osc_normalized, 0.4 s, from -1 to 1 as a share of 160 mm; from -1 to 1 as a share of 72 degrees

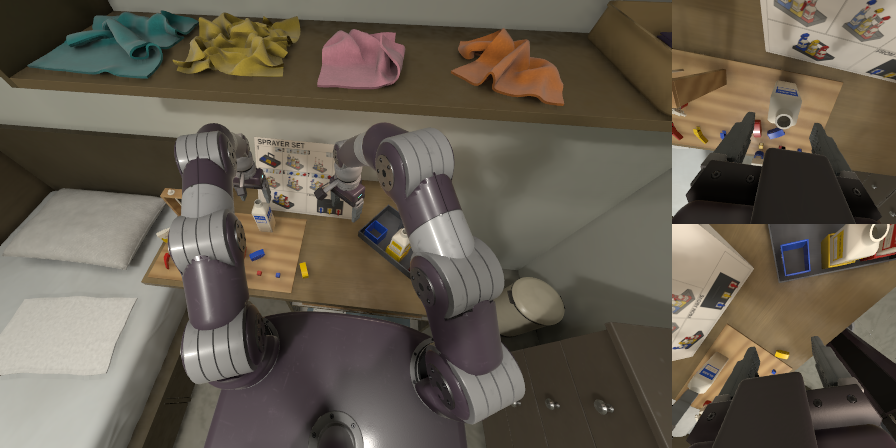R 491 33 261, -1 0 -100, -62 -79 0, 75. L 554 356 199, 0 0 -100, 0 -100 0, 79. Base. Camera 14 10 904, 55 6 -84, 11 -99 0

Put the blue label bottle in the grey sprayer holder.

[0.000, 0.000, 0.000, 0.000, 0.000, 0.000, -0.59, -0.002, -0.002, -0.187, 0.000, 0.000, 0.000, -0.69, 0.000, 0.000, 0.000]
